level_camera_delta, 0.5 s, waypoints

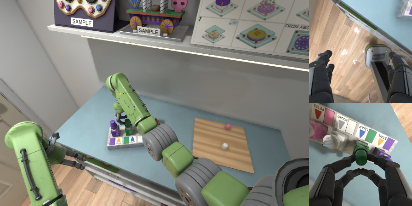R -159 601 472, 0 100 1, -86 0 -51, 19, tips 18 -15 146, 18 20 146, -18 5 142, -18 -5 142. L -390 609 217, 0 100 0, 99 0 17, 126, tips 18 74 147, 18 -74 147, -18 -74 147, -18 74 147. Base. Head -10 45. Camera 759, 0 71 71, 100 0 0

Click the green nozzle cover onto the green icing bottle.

R501502500500500500502t500499500i500501500m500501500r500499500 L500500500 B500500500
